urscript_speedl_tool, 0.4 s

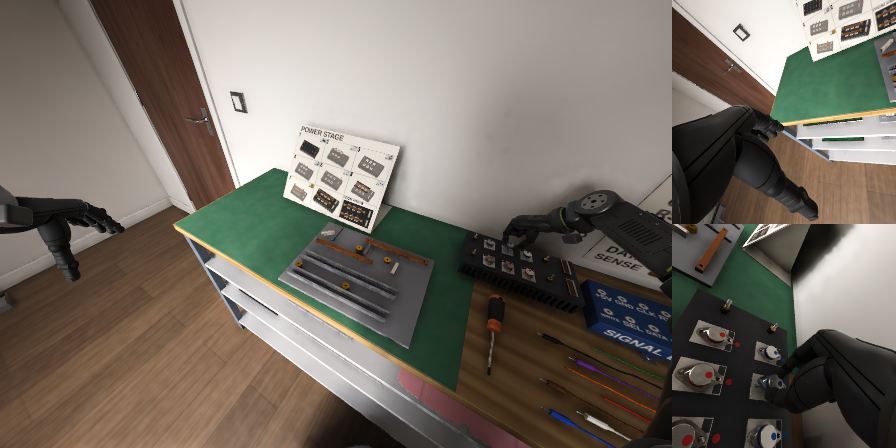R 510 466 457, 1 100 1, -57 -1 82, 7, tips 15 25 105, 14 51 106, 6 38 53, -9 36 47, -18 35 43. L -376 258 242, 0 100 0, 13 0 -99, 81, tips 13 10 103, 18 -89 104, 3 -90 105, -11 -90 102, -24 -88 86. Base. Camera 543, 0 65 76, 100 0 0

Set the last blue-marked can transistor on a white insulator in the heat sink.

speedl(in_tool([-0.002, 0.001, 0.002, -0.02, -0.02, -0.07]), a=5) # right
rq_move(255) # right
set_thumb([-0.003, 0.000, -0.002]) # right
set_index([0.000, 0.000, 0.000]) # right
set_middle([0.000, 0.000, 0.000]) # right
set_ring([0.000, 0.000, 0.000]) # right
set_little([0.000, 0.000, 0.000]) # right
speedl(in_tool([0.000, 0.000, 0.000, 0.00, 0.00, 0.00]), a=5) # left
rq_move(0) # left
set_thumb([0.000, 0.000, 0.000]) # left
set_index([0.000, 0.000, 0.000]) # left
set_middle([0.000, 0.000, 0.000]) # left
set_ring([0.000, 0.000, 0.000]) # left
set_little([0.000, 0.000, 0.000]) # left
set_base([0.000, 0.000, 0.000])
